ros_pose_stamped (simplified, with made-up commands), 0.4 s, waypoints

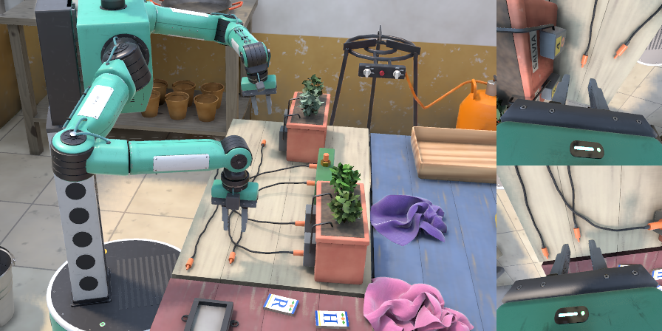R 303 -632 105, 0 1 -100, 94 -33 -1, 34. L 510 -36 136, 17 9 -98, -95 30 -14, 34. Base. Camera 49 -1987 1066, 18 85 -50, 98 -20 1
right_pose: {position: {x: 0.3027, y: -0.6319, z: 0.1048}, orientation: {x: -0.815, y: -0.580, z: 0.000, w: 0.003}}
right_gripper: {position: 0.0339}
left_pose: {position: {x: 0.5100, y: -0.0360, z: 0.1361}, orientation: {x: -0.593, y: 0.799, z: -0.015, w: 0.095}}
left_gripper: {position: 0.0340}
base: {forward: 0.0000, left: 0.0000, turn_left: 0.000}

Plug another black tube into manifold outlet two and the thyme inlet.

right_pose: {position: {x: 0.3054, y: -0.6281, z: 0.0492}, orientation: {x: -0.815, y: -0.579, z: 0.000, w: 0.002}}
left_pose: {position: {x: 0.5142, y: -0.0316, z: 0.0492}, orientation: {x: -0.593, y: 0.799, z: -0.016, w: 0.095}}
base: {forward: -0.0001, left: 0.0002, turn_left: 0.000}
